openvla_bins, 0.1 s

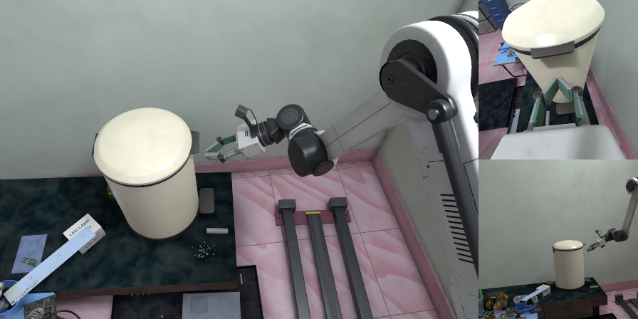R -84 -14 953, -89 31 33, -7 -81 58, 0. Camera 1315, 3 -59 -81

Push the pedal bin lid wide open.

124 125 125 128 128 128 0
